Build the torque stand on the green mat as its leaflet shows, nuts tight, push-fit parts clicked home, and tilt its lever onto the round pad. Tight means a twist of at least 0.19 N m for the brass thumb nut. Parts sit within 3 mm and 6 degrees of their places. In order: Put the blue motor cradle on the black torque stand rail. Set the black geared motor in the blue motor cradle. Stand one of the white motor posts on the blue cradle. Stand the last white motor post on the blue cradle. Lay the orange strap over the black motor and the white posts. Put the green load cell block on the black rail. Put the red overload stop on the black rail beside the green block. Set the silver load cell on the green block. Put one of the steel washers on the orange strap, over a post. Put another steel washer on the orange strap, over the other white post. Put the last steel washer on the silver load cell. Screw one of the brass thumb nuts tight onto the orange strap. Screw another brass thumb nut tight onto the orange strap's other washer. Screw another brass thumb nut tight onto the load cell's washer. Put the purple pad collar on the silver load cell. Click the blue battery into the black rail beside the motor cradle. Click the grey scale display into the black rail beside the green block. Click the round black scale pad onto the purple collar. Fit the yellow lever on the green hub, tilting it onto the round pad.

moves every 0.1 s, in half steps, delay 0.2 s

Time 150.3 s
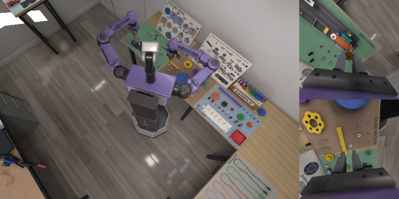C571 R534815453500600500426500433021e603764405 L449817526500600500405500531024e397753460

L494508495
L498508498
L500508500
L500510500
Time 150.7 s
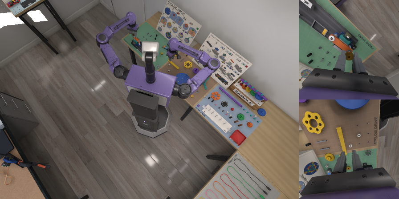C571 R534815453500600500426500433021e603764405 L448818525500600500405500531024e396753460

L500510500
L500512500
L500510500
L500510500
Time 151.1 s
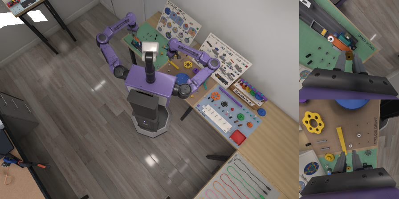C571 R534815453500600500426500433021e603764405 L448819525500600500405500531024e396754460

L500508498
hold
hold
hold
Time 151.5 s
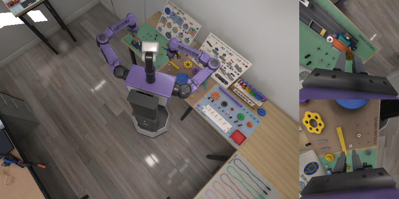C571 R534815453500600500426500433021e603764405 L448821525500600500405500531024e396754460

L500502498500546500500
L498502498500592500500e494522501
L498502498500630500500
L498502500500644500500
